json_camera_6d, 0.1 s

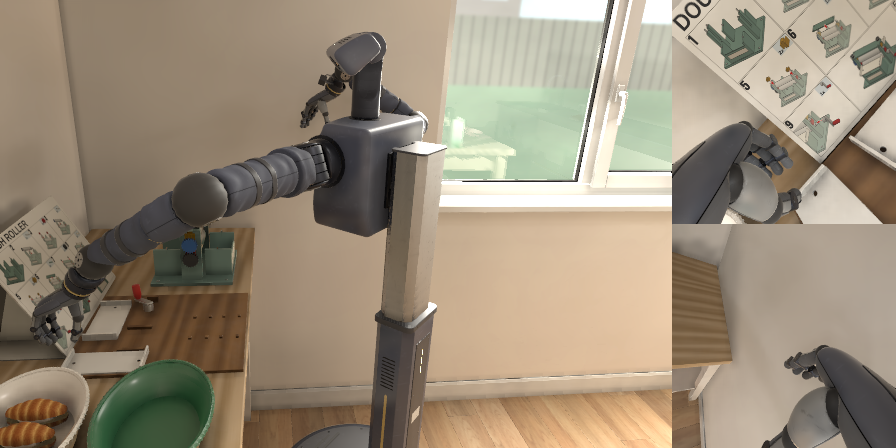R -69 -340 1837, -4 94 34, -82 -23 53, 96, tips 15 -12 123, 21 106 124, 4 106 125, -13 107 122, -28 104 102. L -594 244 1151, -4 94 34, 99 9 -13, 24, tips 15 -27 125, 21 -66 126, 4 -66 125, -12 -67 122, -28 -69 110. Base. Camera 731, 4 -94 -34
{"right": {"position": [-0.069, -0.340, 1.837], "rotation": [-0.576, 0.261, -0.774, -0.816, -0.227, 0.531], "gripper": 0.096, "thumb": [0.015, -0.012, 0.123], "index": [0.021, 0.106, 0.124], "middle": [0.004, 0.106, 0.125], "ring": [-0.013, 0.107, 0.122], "little": [-0.028, 0.104, 0.102]}, "left": {"position": [-0.594, 0.244, 1.151], "rotation": [0.149, -0.335, 0.930, 0.988, 0.087, -0.126], "gripper": 0.024, "thumb": [0.015, -0.027, 0.125], "index": [0.021, -0.066, 0.126], "middle": [0.004, -0.066, 0.125], "ring": [-0.012, -0.067, 0.122], "little": [-0.028, -0.069, 0.110]}, "base": [0.000, 0.000, 0.000]}

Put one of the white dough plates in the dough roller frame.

{"right": {"position": [-0.069, -0.340, 1.837], "rotation": [-0.576, 0.261, -0.774, -0.816, -0.227, 0.531], "gripper": 0.096, "thumb": [0.015, -0.012, 0.123], "index": [0.021, 0.106, 0.124], "middle": [0.004, 0.106, 0.125], "ring": [-0.013, 0.107, 0.122], "little": [-0.028, 0.104, 0.102]}, "left": {"position": [-0.597, 0.262, 1.159], "rotation": [0.140, -0.336, 0.931, 0.989, 0.084, -0.118], "gripper": 0.024, "thumb": [0.015, -0.027, 0.125], "index": [0.021, -0.066, 0.126], "middle": [0.004, -0.066, 0.126], "ring": [-0.012, -0.067, 0.122], "little": [-0.028, -0.069, 0.110]}, "base": [0.000, 0.000, 0.000]}
